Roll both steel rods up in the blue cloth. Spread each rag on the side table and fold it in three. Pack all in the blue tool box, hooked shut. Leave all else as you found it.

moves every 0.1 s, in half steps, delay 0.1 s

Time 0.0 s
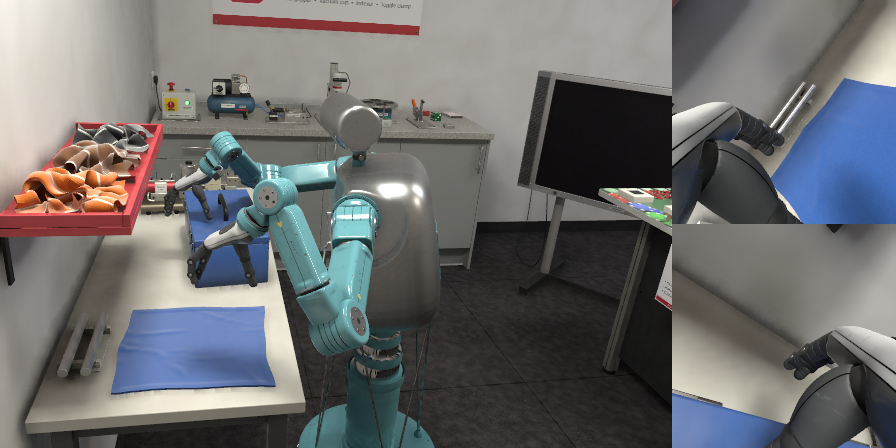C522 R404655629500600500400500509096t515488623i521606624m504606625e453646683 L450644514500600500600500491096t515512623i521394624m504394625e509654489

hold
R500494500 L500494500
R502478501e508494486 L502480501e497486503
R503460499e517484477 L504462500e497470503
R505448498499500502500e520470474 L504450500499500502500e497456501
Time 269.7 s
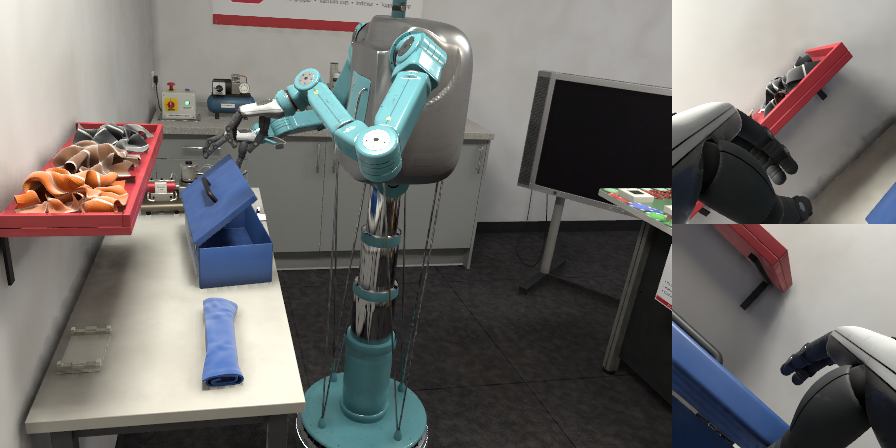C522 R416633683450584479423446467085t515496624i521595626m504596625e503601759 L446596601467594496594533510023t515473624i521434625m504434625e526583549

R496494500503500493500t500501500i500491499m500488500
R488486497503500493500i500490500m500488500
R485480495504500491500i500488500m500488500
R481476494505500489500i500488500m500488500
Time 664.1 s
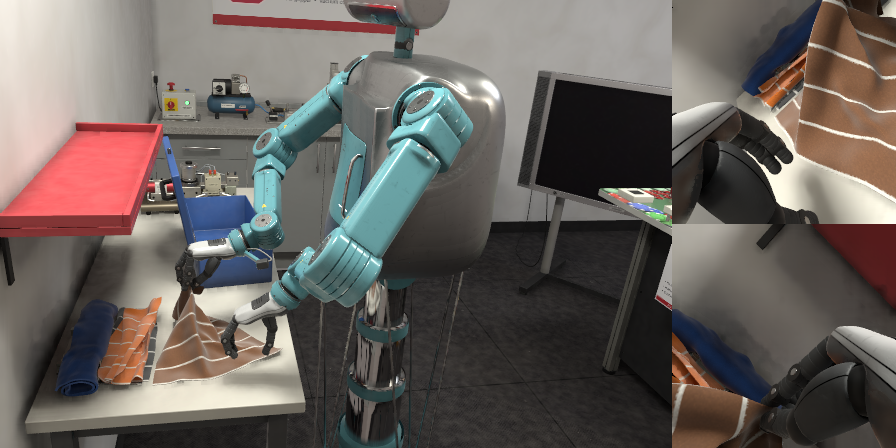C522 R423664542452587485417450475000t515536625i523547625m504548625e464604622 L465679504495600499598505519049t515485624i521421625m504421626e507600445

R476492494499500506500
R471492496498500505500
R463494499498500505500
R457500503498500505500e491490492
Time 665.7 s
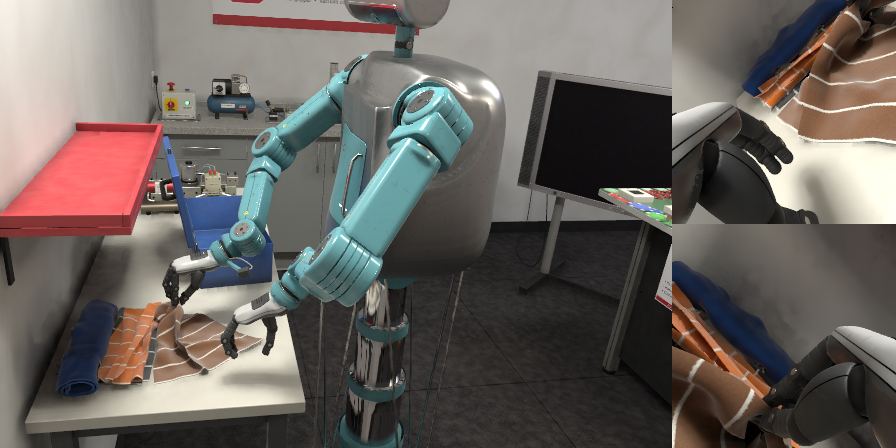C522 R415678548465593491410464475000t515536625i523547625m504548625e463604620 L465679504495600499598505519049t515485624i521421625m504421626e507599445

R520522509506502481500
R520522509506502481500
R520522509504502482500
R520522509504502482500
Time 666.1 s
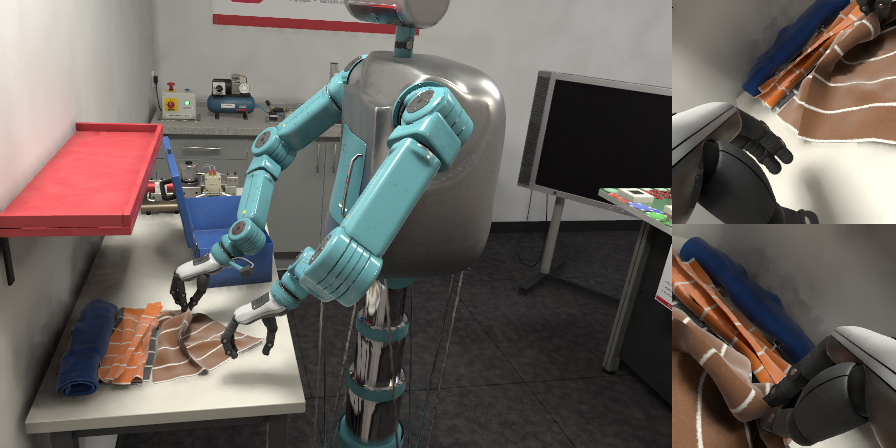C522 R420683550478597494406478475000t515536625i523547625m504548625e463603621 L465679504495600499598505519049t515485624i521421625m504421626e507599445

R523524508506502481500
R521524507506502481500e492494492
R519522506505502483500
R515516505504500486500 L500500500
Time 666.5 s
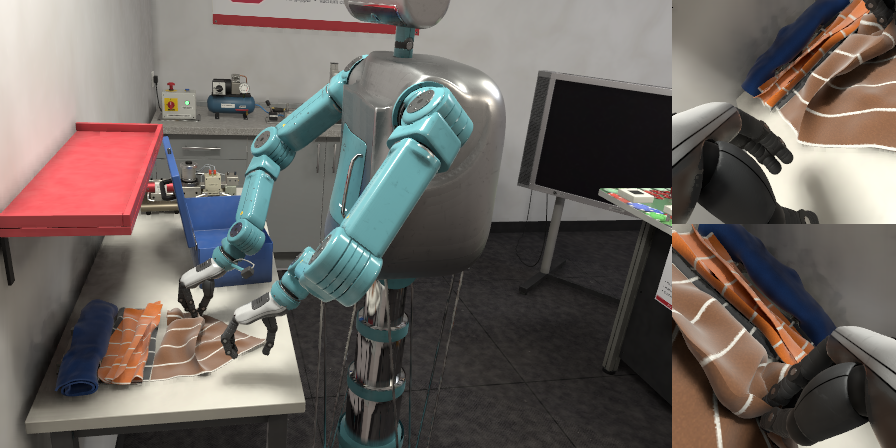C522 R425688552491600498403491476000t515536625i523547625m504548625e463603620 L465679504495600499598505519049t515485624i521421625m504421626e507599445

R514512504502500490500
R509510504501500494500
hold
hold
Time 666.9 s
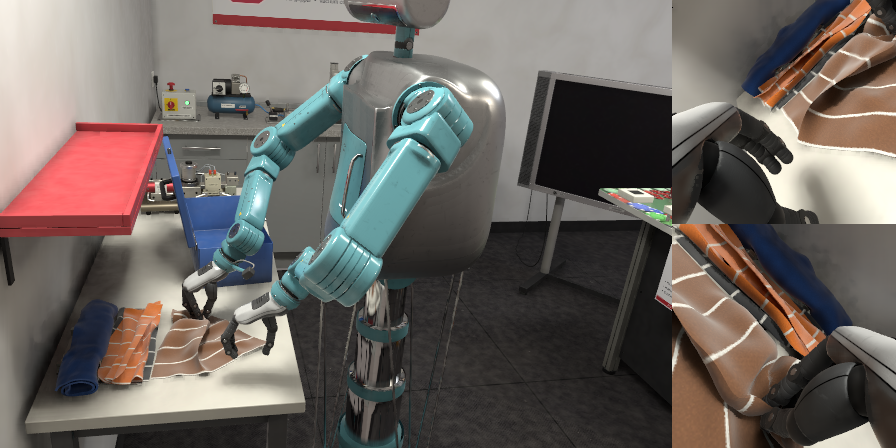C522 R428690552498600499403498476000t515536625i523547625m504548625e462603620 L465679504495600499598505519049t515485624i521421625m504421626e507599445

hold
hold
L499498513499504502500
R500500500500496500500 L498498525500508504500
R502498501501492498500 L495498541499512508500
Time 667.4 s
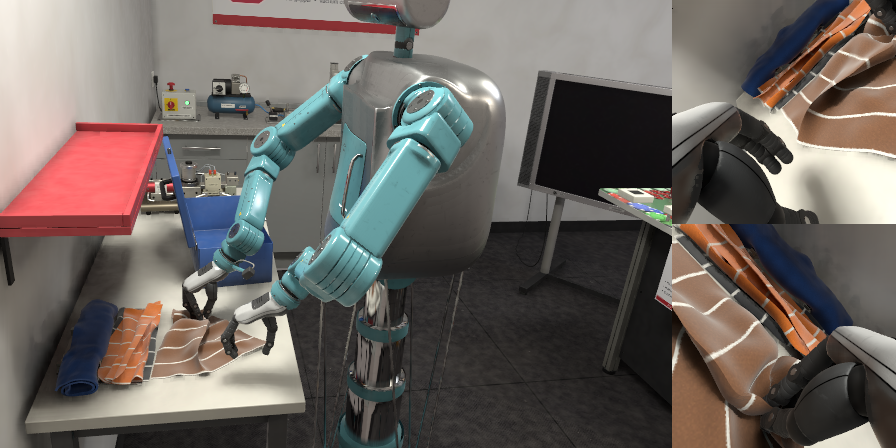C522 R428690552498600499403498476000t515536625i523547625m504548625e462603620 L465678505494600499598506518049t515485624i521421625m504421626e507600445

R502496501501490498500 L494498554498514510500e484516532
R500496500500488500500 L494498563499518513500e479516539
R501494498500486500500 L492498568500520515500
R500492500500486500500 L491502575499522517500
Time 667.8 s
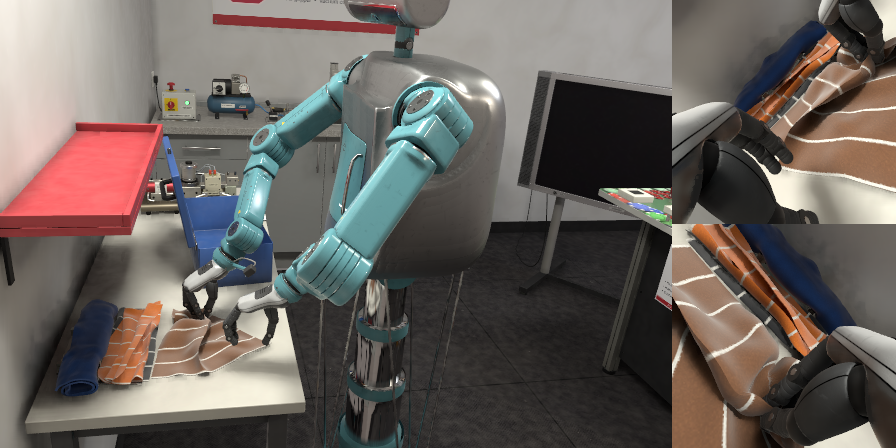C522 R428690553498600500405498469000t515536625i523547625m504548625e462602621 L463678515487599499599513508049t515485624i521421625m504421626e504603451

R498492499500486500500 L490508577501524518500
R500494500500484500500 L491518570503524519500e489520545
R500496500500484500500 L492526558503522519500e492518542
R500498500500488500500 L494532539501516518500
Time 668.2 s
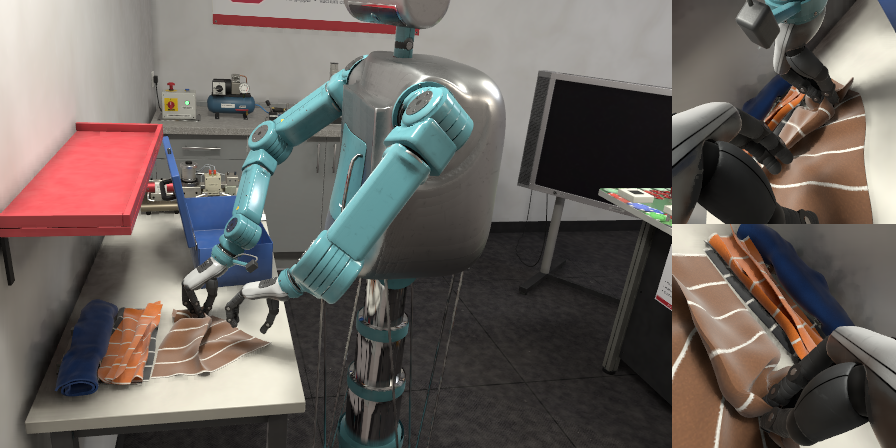C522 R428688552498600500409498459000t515536625i523547625m504548625e460600623 L461680531475597502596525491049t515485624i521421625m504421626e502608461

R500498500500492500500 L498536519502508514500
L501532507502502510500
R500500500501498498500 L502524501501500507500
R498500499501498498500 L500514500
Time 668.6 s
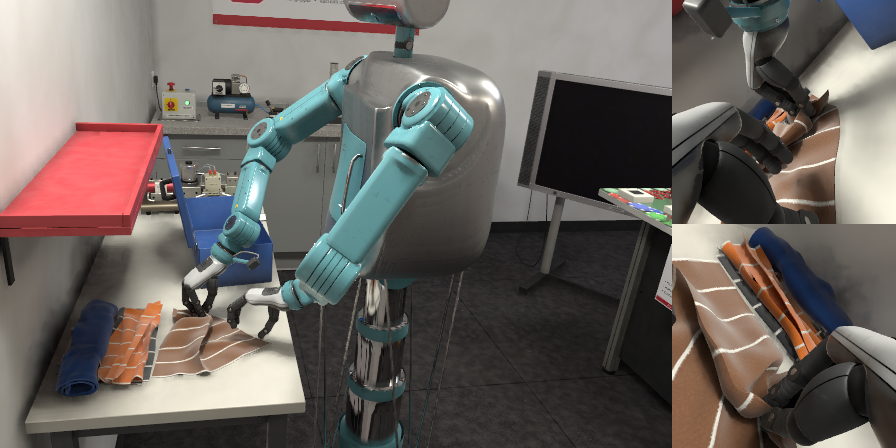C522 R428688552498600500412498453000t515536625i523547625m504548625e460598624 L460687536465594505592535485049t515485624i521421625m504421626e503612467

R498500499
R500500500
hold
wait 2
L500504500
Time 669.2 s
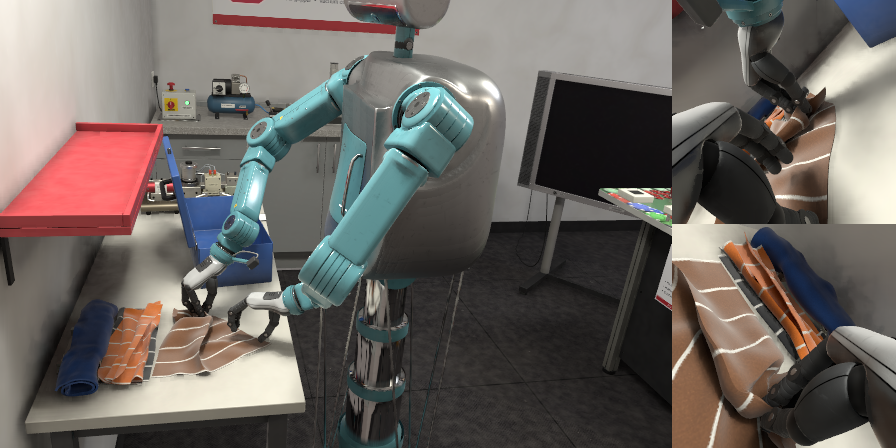C522 R428688552499600500412499452000t515536625i523547625m504548625e459598624 L460688536464593506592537485049t515485624i521421625m504421626e504613468

L500506500
L500506500
L502508496t501501500
L506508492
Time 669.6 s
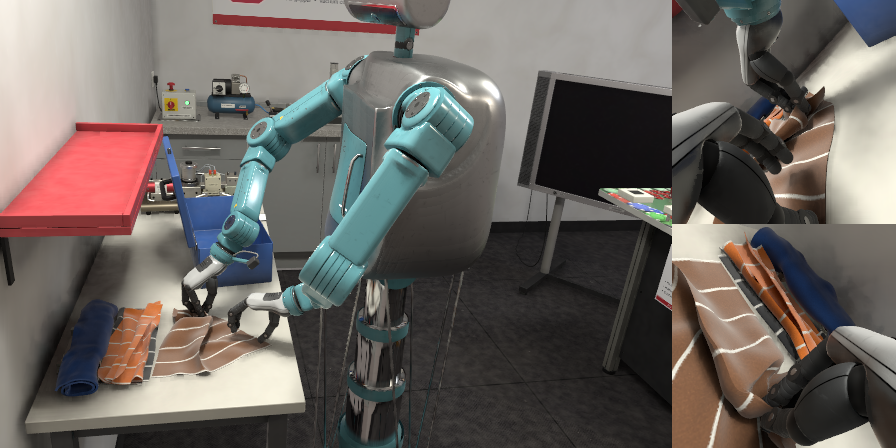C522 R428688552499600500412499452000t515536625i523547625m504548625e459598624 L460689536464593506592537485048t514484624i521421625m504421626e504613469

L512506483t501503501
L519504478
L522504475t499506501
L521506472
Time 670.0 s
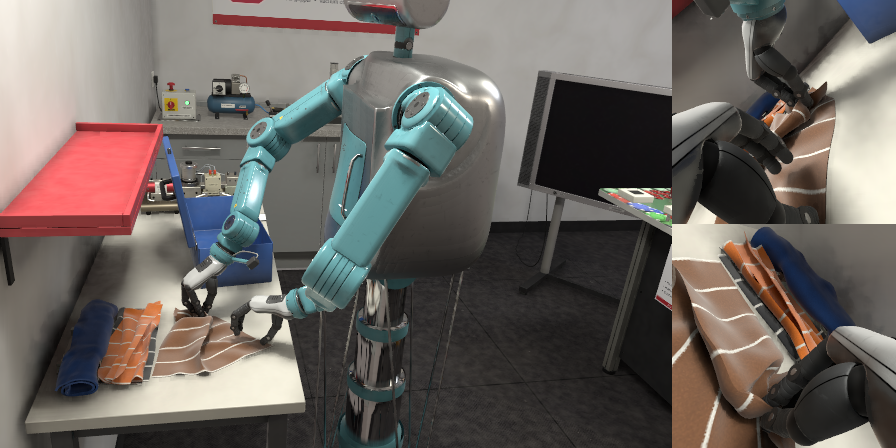C522 R428688552499600500412499452000t515536625i523547625m504548625e459598624 L462689533464593506592537485046t516482624i521421625m504421626e506613466

L521506472t499507500
L524508471t499508500
L524508471
L523506473t498509500
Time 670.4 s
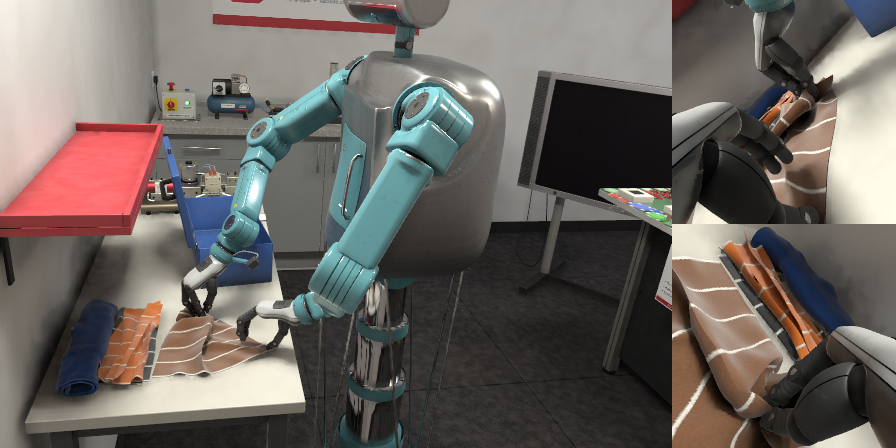C522 R428688552499600500412499452000t515536625i523547625m504548625e459598624 L467689528464593506592537485046t516482624i521421625m504421626e509613461

L524506471t498510500
L524508471
L524508471t498509500
L524508471t498510500
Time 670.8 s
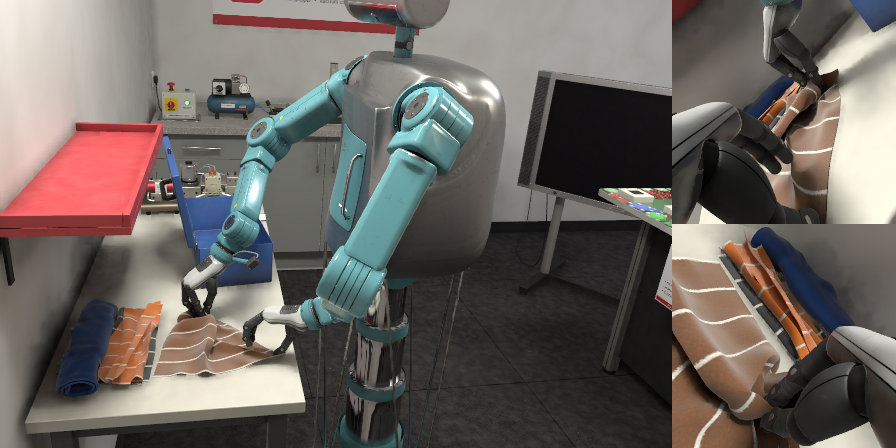C522 R428688552499600500412499452000t515537625i523547625m504548625e459598624 L471689523464593506592537485048t516484624i521421625m504421626e512612457

L524506471
L524508471t497510501
L519508476t497510501
L516508479
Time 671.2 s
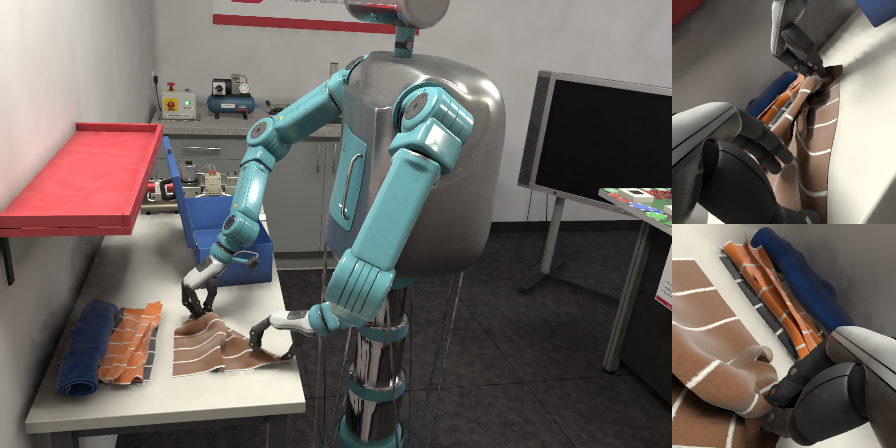C522 R428688552499600500412499452000t515537625i523547625m504548625e459598624 L475689518464593506592537485049t516485624i521421625m504421626e515611452

L513508486
hold
Lt498511500
hold
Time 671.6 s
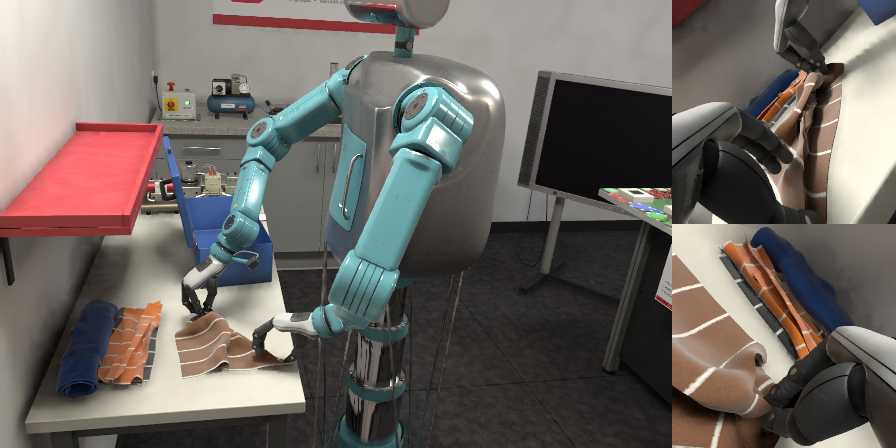C522 R428688552499600500412499452000t515537625i523547625m504548625e459598624 L476689516464593506592537485049t515485625i521421625m504421626e516610451

hold
R497496503499498502500 L502494496t498511499
R493492506498496504500 L502480496499498502500
R490488509496496505500 L495468502
R489484510495494507500 L489464510501500503500t501495500e487488494
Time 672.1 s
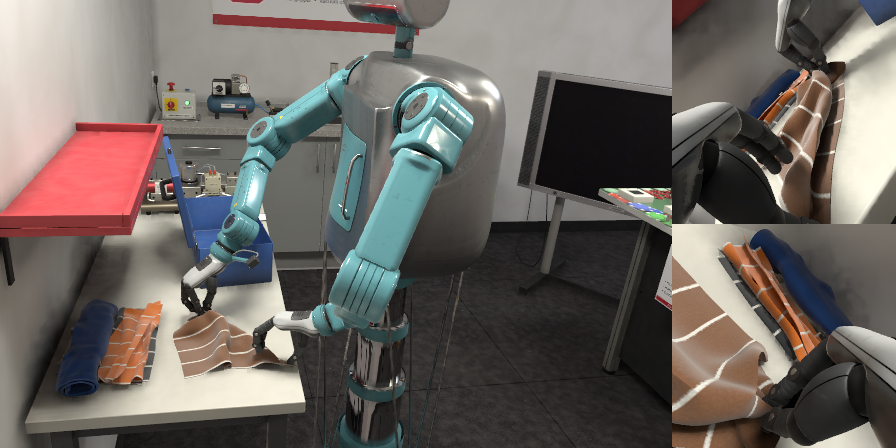C522 R427687553498600499413498451000t515537625i523547625m504548625e459598625 L477687516463593505592537485058t514494624i521421625m504421626e517610449

R491484511495494507500 L478472521501502503500t502492501
R490484509495496507500 L466484533501502503500t502491501
R490486509495498507500 L458492547501502503500t501495500
R490488509498498505500 L450492554501502503500
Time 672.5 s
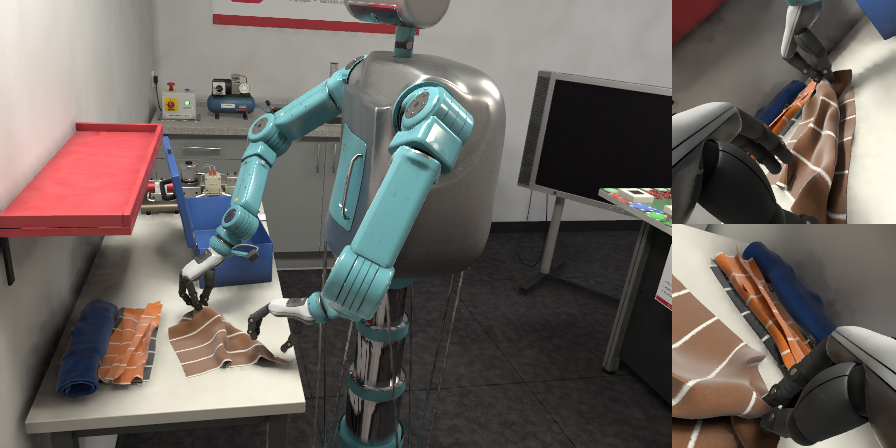C522 R425683555493600496415492448000t515537625i523547625m504548625e460596630 L472681520462592506591539485052t515488625i521421625m504421626e513609451

R492488509498498505500 L445494556500504504500e462508547
R490488507495498507500 L444498554e461506548
R489486504495498507500 L445510546500502504500e472508549
R489486506497498507500 L450520535502502505500e482510545
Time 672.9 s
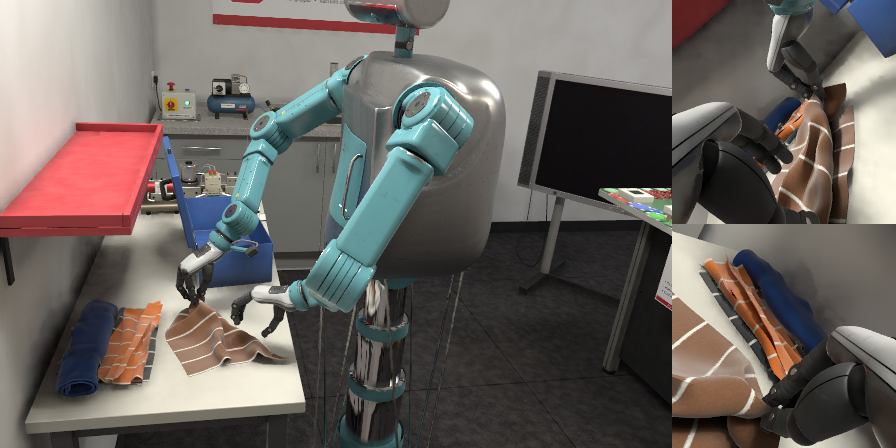C522 R423681556489599493416487447000t515537625i523547625m504548625e460596633 L461680532460591507590541483050t515486624i521421625m504421626e506611460

R491490505498500505500 L465530520502502505500e493512536
R497496501497500503500 L482534505500500504500e501512527
R500500500 L495530498
L499520497
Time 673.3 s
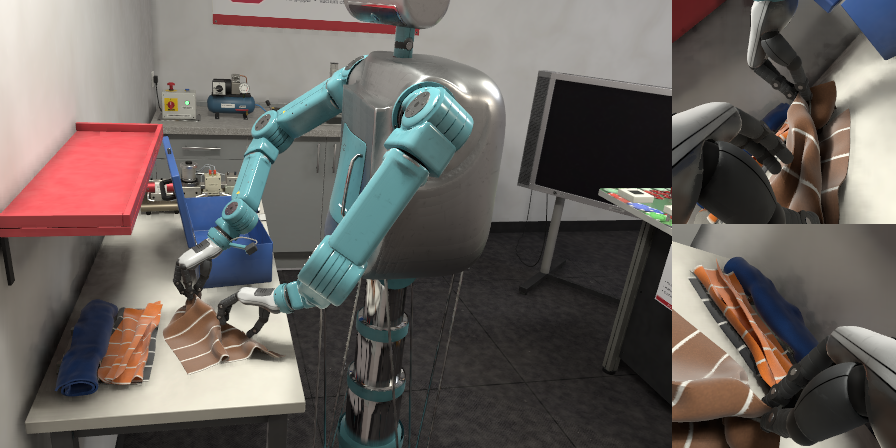C522 R421678557485598490417482447000t515537625i523547625m504548625e461595635 L453686536457590508588544483050t515486624i521421625m504421626e504613468

L501512498
hold
hold
hold
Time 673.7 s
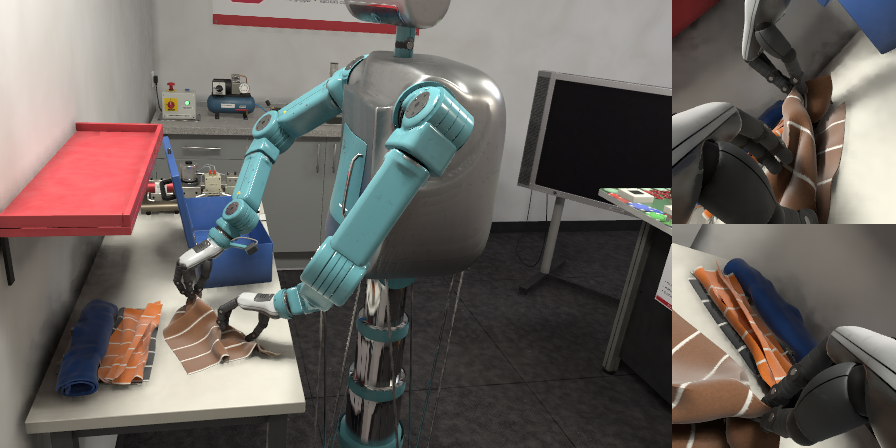C522 R421679557485598490417482447000t515537625i523547625m504548625e461596635 L453688536456590508588544483048t515484624i521421625m504421626e505614469

L499504497t501503501
Lt501504501
L501498498t500496501i500506500m500506500
L503490499t500490500i500511500m500512500
L505480502501502503500t500489500i500512500m500512500
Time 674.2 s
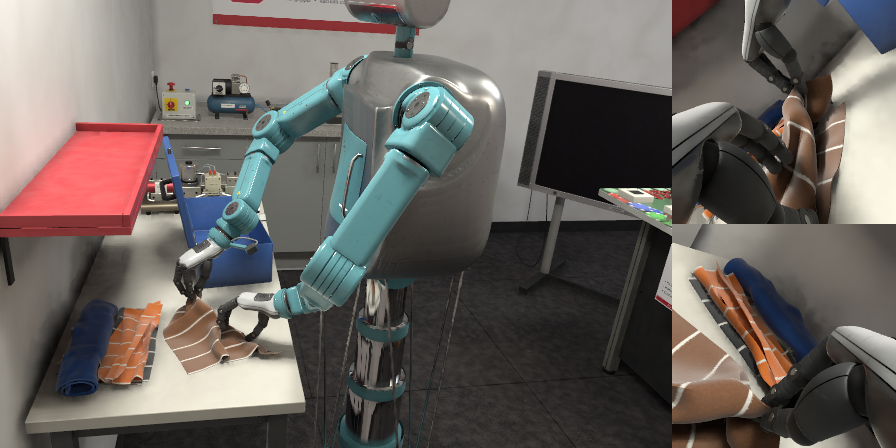C522 R421679557485598490417482447000t515537625i523547625m504548625e461596635 L453688536457590508588544483046t515483625i521422625m504422626e505614469

L506472507501504503500t500488500i500512500m500513500
L503476519503504503500t500489500i500512500m500512500
L493490532502504505500t500491500i500506500m500506500
L484500541502506505500t500495500i500506500m500505500e487504536
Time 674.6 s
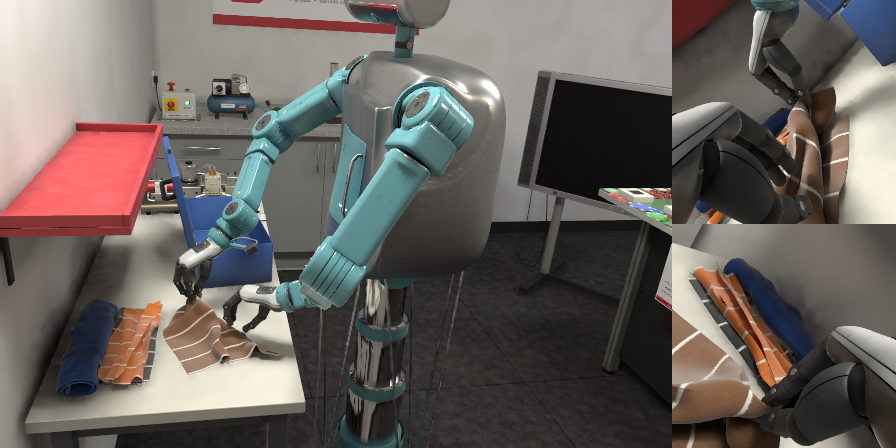C522 R421679557485598490417482447000t515537625i523547625m504548625e461596635 L454683538456589510587546481017t515470625i521437626m504438626e505613467

L477504542500506504500t500498499i500503499m500502499e482504540
L473512536500504504500t501493497i500507498m500505498e489506541
L473526527501504503500t500499500i500501500m500501500e495508541
L472530518501502503500
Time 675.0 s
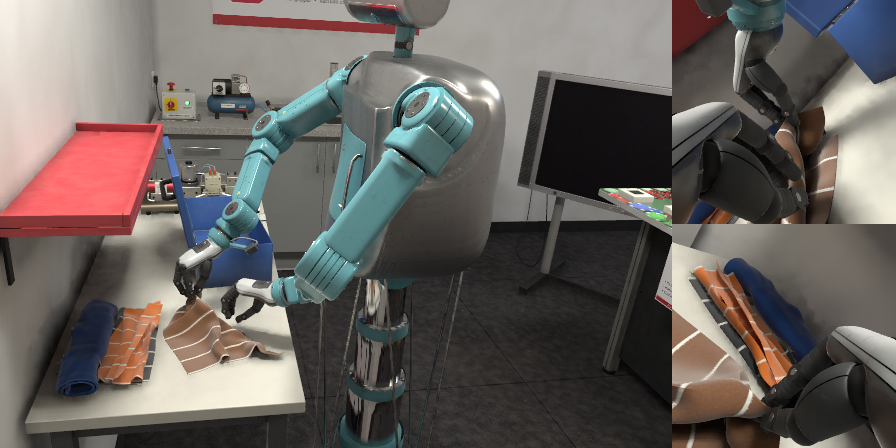C522 R421679557485598490417482447000t515537625i523547625m504548625e461596635 L449685546453587512585549479005t515464624i521444625m504443625e502614475

L476528509501502503500
L483522504
L487516499
hold
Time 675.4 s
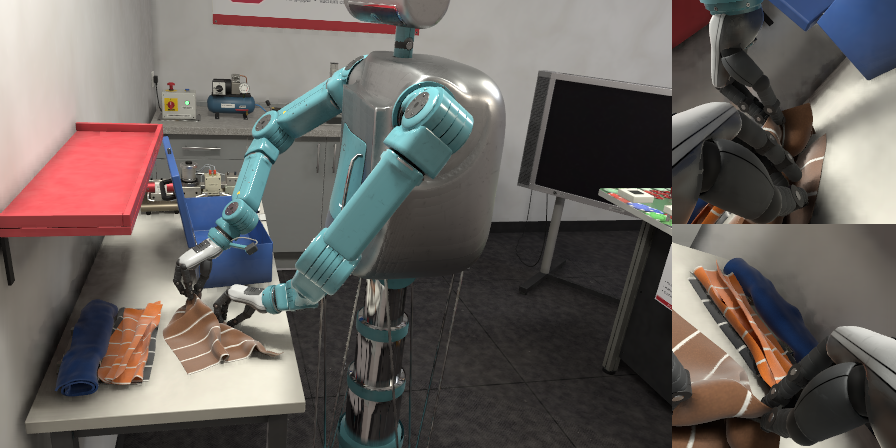C522 R421679557485598490417482447000t515537625i523547625m504548625e461596635 L444690549451586513583550478006t515464625i521443625m504443626e502615482

L497504497
L499504497
Lt500503501
Lt499504501
L502504501498500499500
R498498499503500499500 L507504503497500497500t499505501
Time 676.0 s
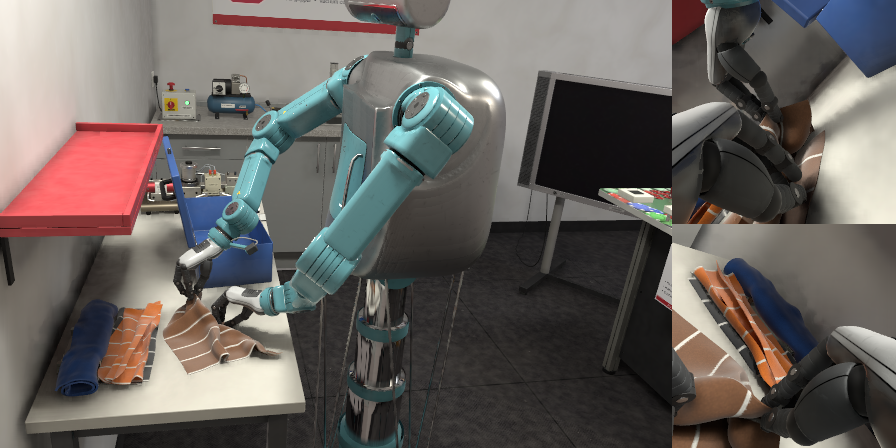C522 R421679557485598490417482447000t515537625i523547625m504548625e461596635 L444691549451586513583550478003t515461624i521443625m504443626e502615483

L515504506498500495500
L523504508497500492500t500507501
R500500500500502500500 L528504510498500490500
R500500500500504500500 L532504512496500489500t500508502
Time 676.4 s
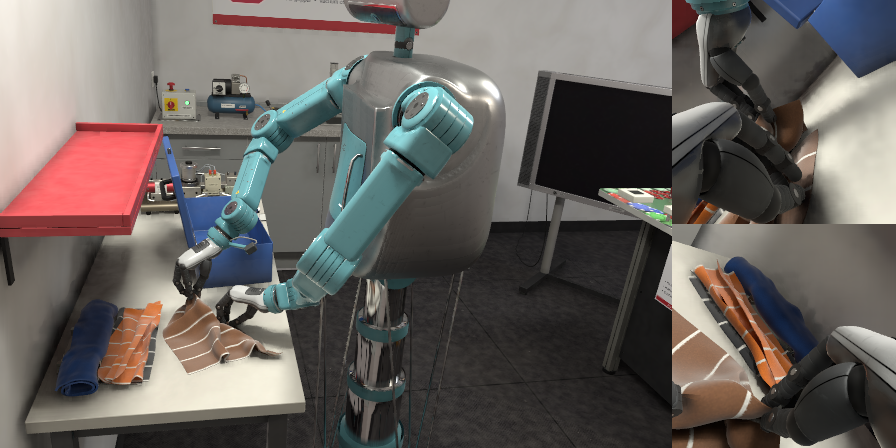C522 R421678557486599491417483447000t515537625i523547625m504548625e461595635 L447691550455589512585546477003t515461623i521443625m504443626e503616483

R500502500500504500500 L534504513496500489500t501508502e500500500
R500502500500504500500 L536504513497500488500t501508502
R502502501500504500500 L536504513497500488500t501509503
R503504499501506498500 L536504513497500488500
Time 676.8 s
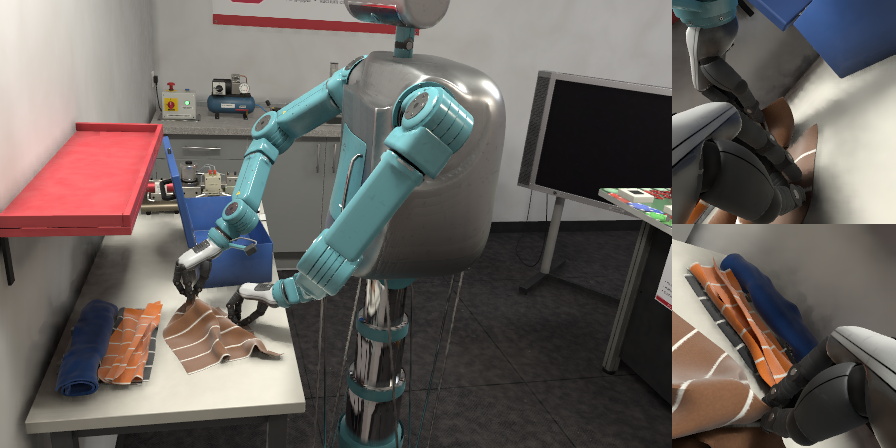C522 R421679557485599492416483449000t515537625i523547625m504548625e461596634 L454691553462592510589539476004t515462623i521443625m504443626e503616482

R504506500502506496500e495498491 L537504514497500488500t501509503
R504508500502506496500 L537506514497500488500t501510502
R504510500502506496500 L537506514497500488500
R506512501502506495500 L537506514497500488500t502510502
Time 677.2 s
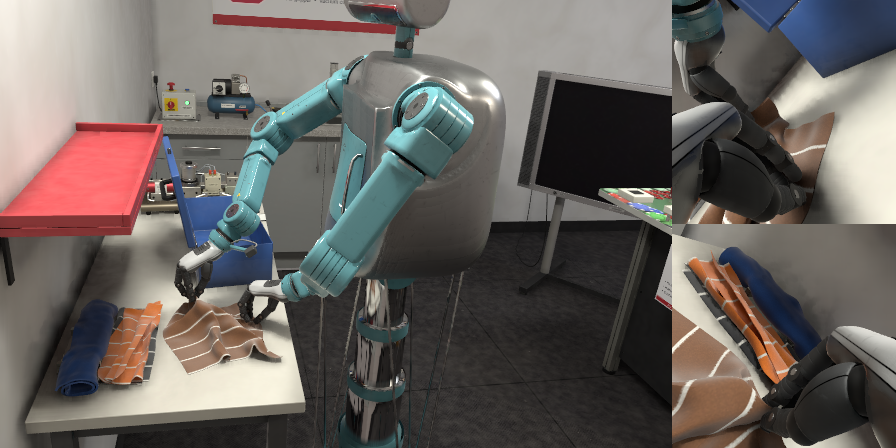C522 R422680557487599493413485453000t515537625i523547625m504548625e461596633 L460691556469595508592532475004t514462624i521443625m504443626e504617483

R508512501504504495500 L537506514497500488500t502510502e502504510
R511514500504504495500 L537506514497500488500t502510502e502502510
R511516500502506495500 L534506513497500488500e503504508
R509514500502506495500 L530506511498500490500t502511502e506504507
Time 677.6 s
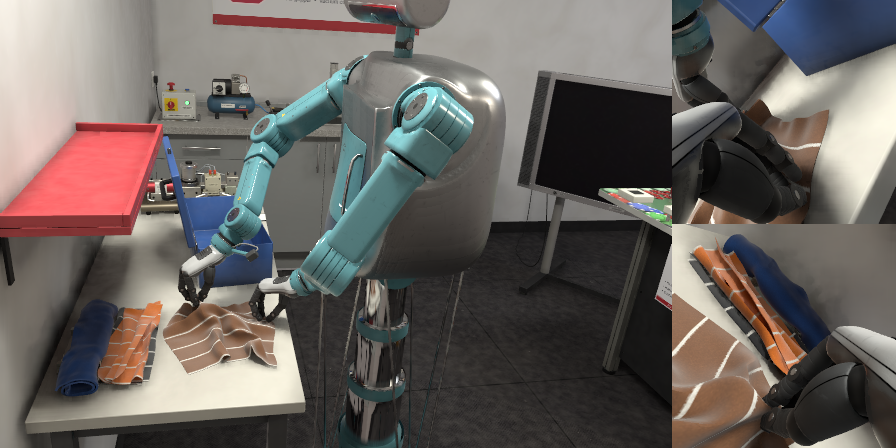C522 R424683557491600496411490455000t515536625i523547625m504548624e461597631 L467691559477597506594524475005t515463624i521443625m504443626e504617484

R506510501502504496500 L525506509497500492500
R503506499501502498500 L521506507
R500504500501502498500 L515506505500502496500
hold
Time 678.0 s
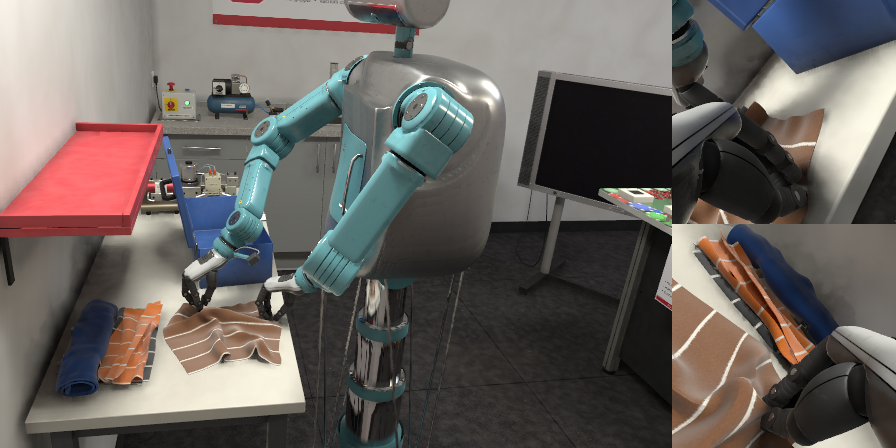C522 R426686557494600497410493458000t515536625i523547625m504548624e461598630 L471691561480598504595520475005t515463624i521443625m504443626e505618486

Lt502511503
hold
Lt502512503
R497502501502502501500 L507496499499498497500
R499512502503506499500 L506480496499496497500
R502518501501510498500 L500464489501492498500t501508501
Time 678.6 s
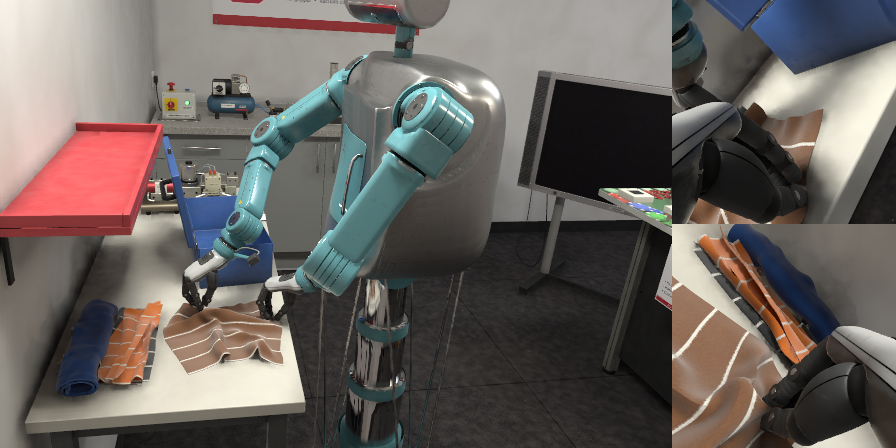C522 R426686557494600498409494458000t515536625i523547625m504548624e461599629 L472691561481598505595519475008t515466625i521443625m504443626e505618485

R504518500502510496500 L494454478500490500500t499494499
R503512499502510496500 L487456455500486500500t499491498e490486458
R501508498 L478462425499484502500t499491498e490480439
R500506500501504498500 L469472406501482503500e496476426
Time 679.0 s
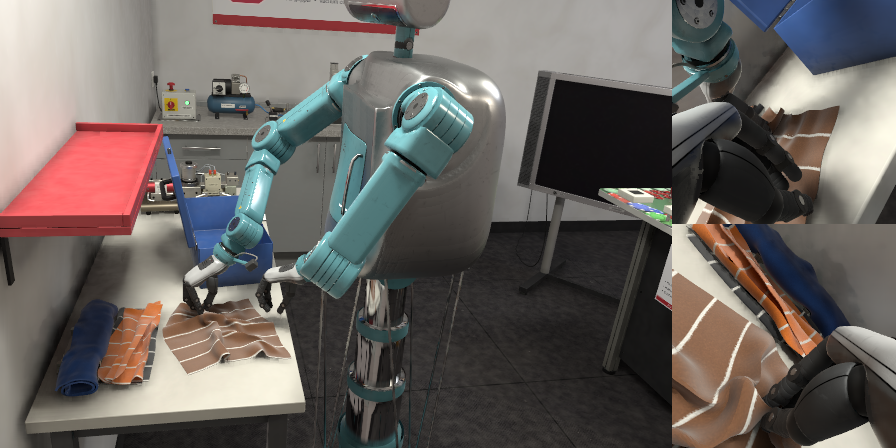C522 R427689558497600499406496465000t515537625i523547625m504548624e462601627 L471682556482598504597519482011t516469626i521443625m504443626e504616479

R500504500501504498500 L464480403501482503500e501476428
L459488410499482502500e503476438
L454494416499482502500e501476448
L450496425499484502500
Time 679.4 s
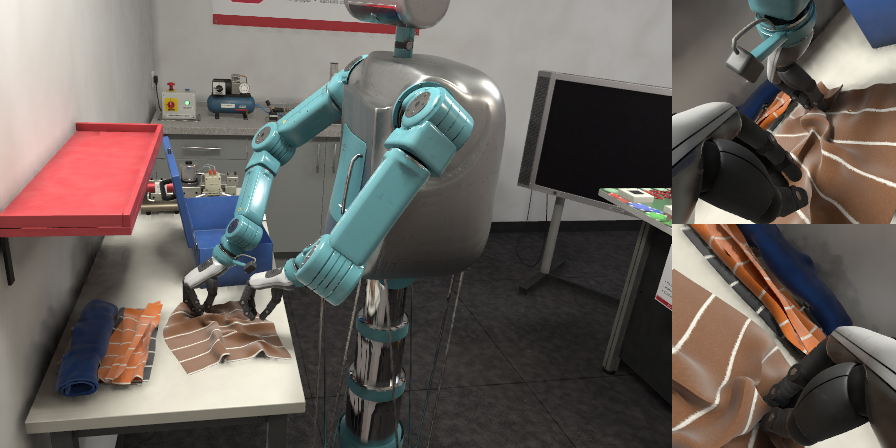C522 R427690558498600500405498467000t515537625i523547625m504548624e462601626 L463678536480598501598520494006t516464624i521443625m504443626e503611465

L455496439499488502500
L464498453499492502500
L474500469500494500500
L484500482500496500500
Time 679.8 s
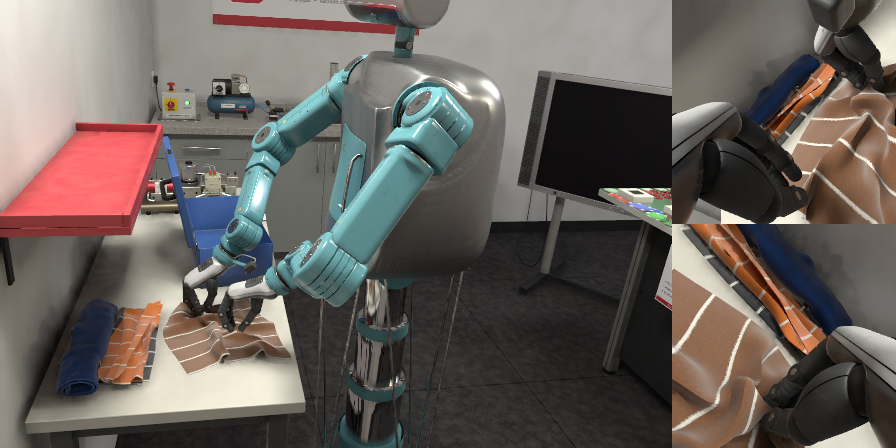C522 R427690558498600500405498467000t515537625i523547625m504548624e463601626 L454677523479598499598521503006t515464624i521443625m504443626e504607457

L492500492
hold
hold
hold
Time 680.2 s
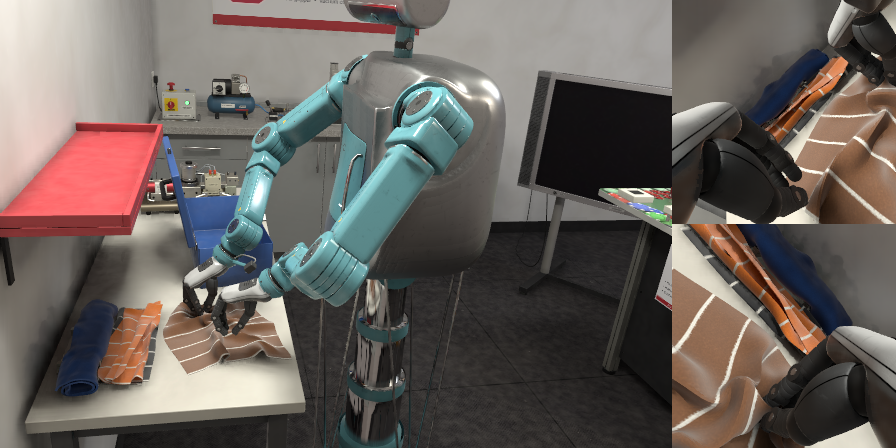C522 R427690558498600500406498467000t515537625i523547625m504548624e463601626 L452677520479598499598521505006t515464624i521443625m504443626e504606456

hold
hold
L501500503
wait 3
Rt502519493i496491496m501498498 L492502492499498502500
R500500500500502500500t501503497i499505500m500511501 L483502484499496502500
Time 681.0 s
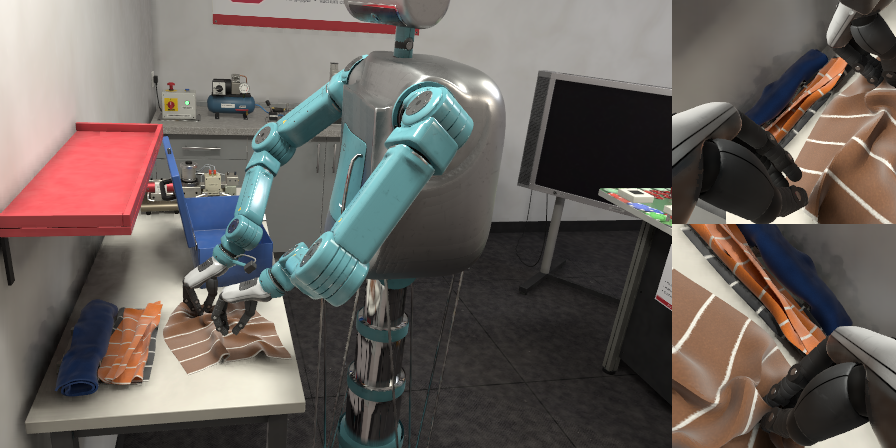C522 R427690558498600500405498467000t515537625i523547625m504548624e463601626 L452677520479598499598521505006t515464624i521443625m504443626e504606456

Rt501484500i499524502m500526502 L472504475501494503500
R502502501498504499500t502477500i500530501m500528501 L465508469500494504500e493492495
R502502501499504497500t501477501i499528499 L460514467499492506500e491494500
R501500503501504498500t500488500i499515498m500510499 L457518468499492506500
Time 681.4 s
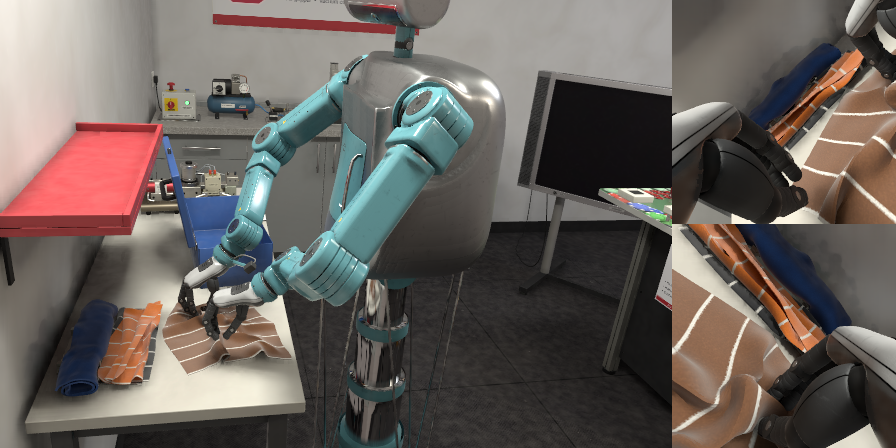C522 R427690558498600499405498469026t515526625i522565627m504570626e463602626 L447678516477597498597523508006t515464624i521443625m504443626e503606456

R499496502500504500500 L456526472498492504500
R499494502499504502500 L458536475500492500500
R500484504498504504500 L470538484
R502474505498504505500 L483534490500498500500
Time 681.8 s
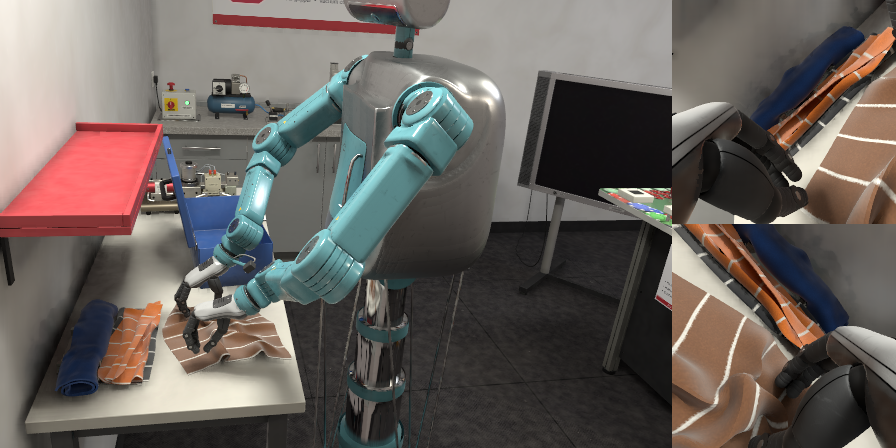C522 R427690558498600499404498472051t515514625i521579625m504579625e463602626 L437684510475597496596526514006t515464624i521443625m504443626e502606458

R505462504499502508500e496486520 L493526497
R507456503499502508500e494484519 L499520497
R505462502 L500514500
R504474502499502502500 L498510499
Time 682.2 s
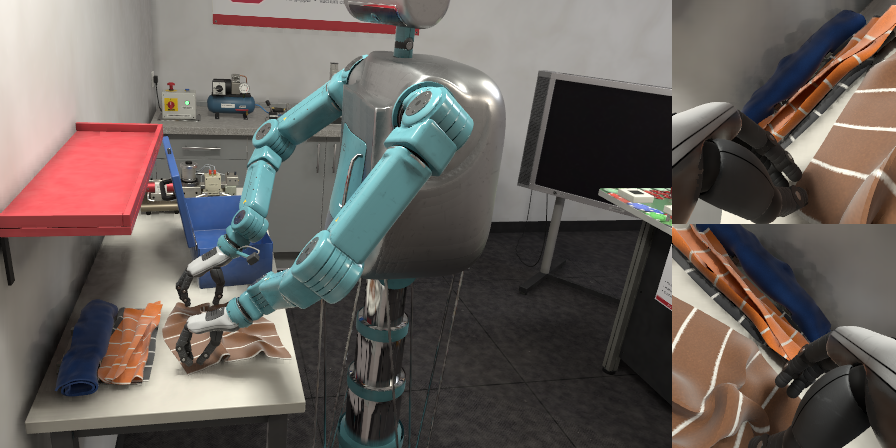C522 R428682559493600498404493474051t515514625i521580625m504579625e462600630 L435690508475597496596526515006t515464624i521443626m504443626e502608462

R500486500
hold
R500500500
hold
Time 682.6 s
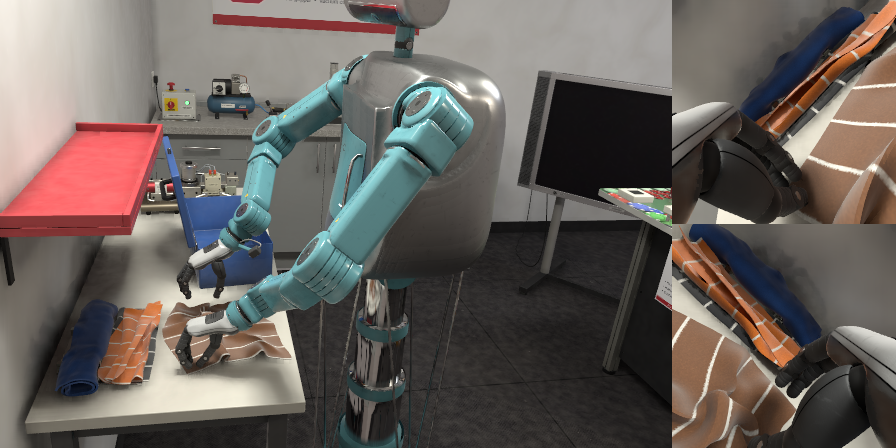C522 R428679559492600497404492475051t515514625i521580625m504579625e462598631 L435691508475597496595526515006t515464624i521443626m504443626e502609462

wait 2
R509498510498500504500
R516496524499500506500
R527496538498502510500
R534498546497504512500
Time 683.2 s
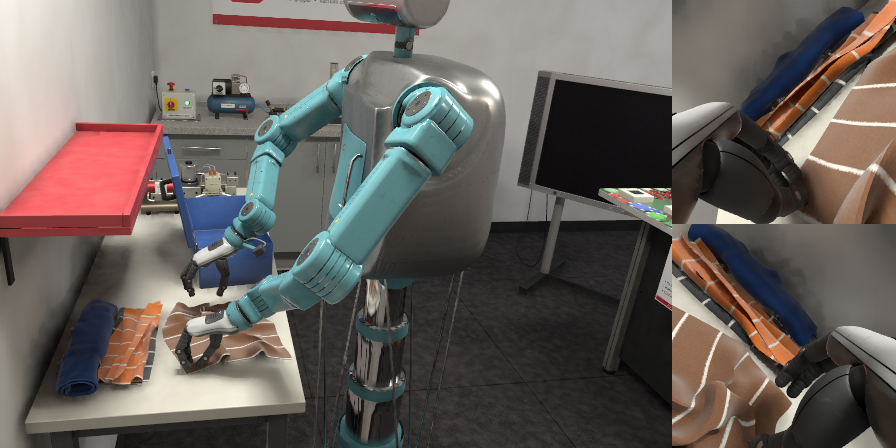C522 R430678562489599497404489475051t515514625i521580625m504579625e463599634 L435691508475597496595526515006t515464624i521443625m504443626e502609462

R544500550496504514500e529504543
R547504551497504516500
R550518550496506518500
R551534544496508520500
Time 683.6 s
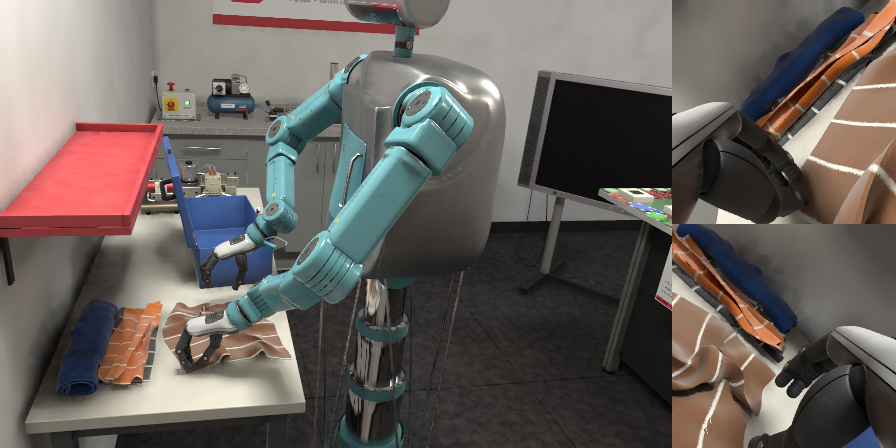C522 R439678573478597495405478478051t515514625i521580625m504579625e470600643 L435691508475597496595526515006t515464624i521443626m504443626e502609462

R538542528497504516500
R521540512499502513500
R507534503499500508500e509520484
R504526502
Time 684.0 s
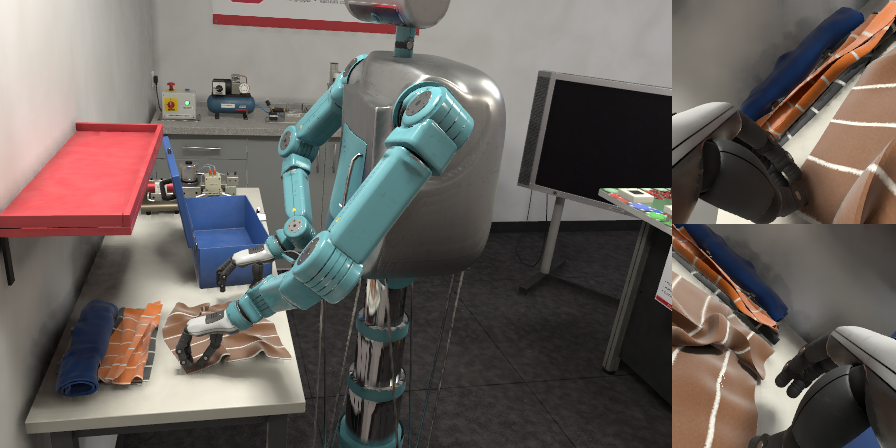C522 R445686578467594494407467482051t515514625i521580625m504579625e478606645 L435691508475597496595526515006t515464624i521443625m504443626e502609462

R500512500499500502500
hold
hold
hold
R500502500 L500502500
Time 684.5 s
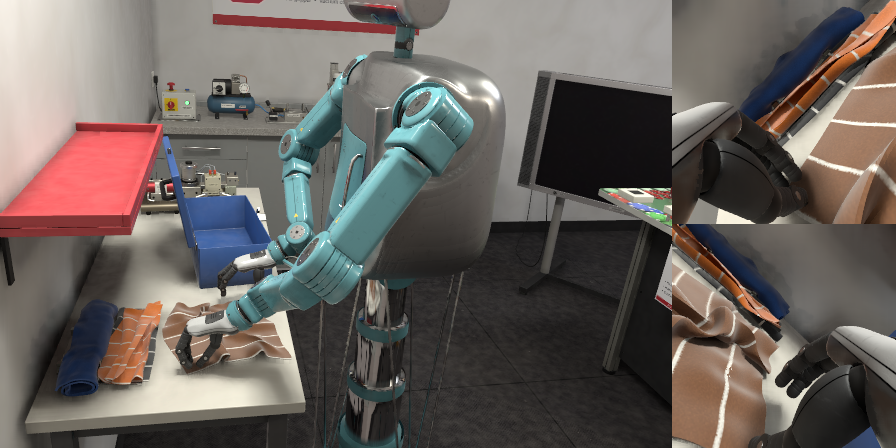C522 R445689578466594493408465482051t515514625i521580625m504579625e478608643 L435691508475597496595526515006t515464624i521443626m504443626e502609462

R500504500 L500504500
R500504500 L502504501
R502504501 L500506500
R506504501 L495506498
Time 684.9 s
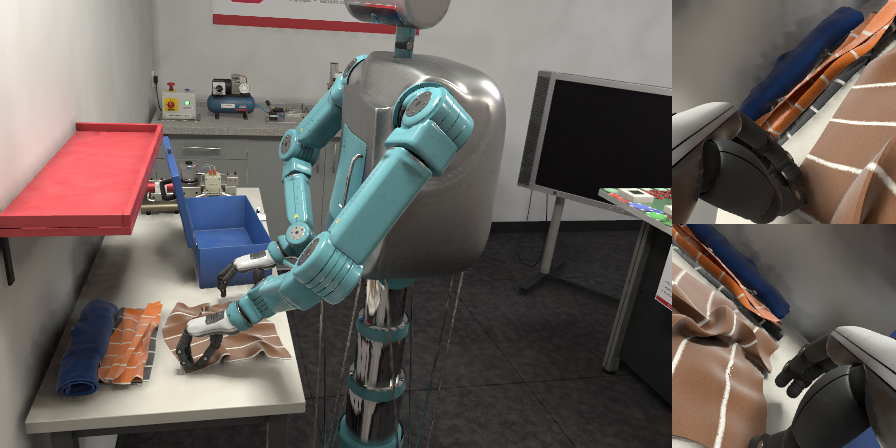C522 R446689578466594493408466482050t515514625i521580625m504579625e478608643 L435691508474597496595526515005t515463624i521443625m504443626e502609463

R513504499 L492504494
R521504498 L484504491t500502501
R529504498t500498500 L480504487
R534504497 L478504486t499503501
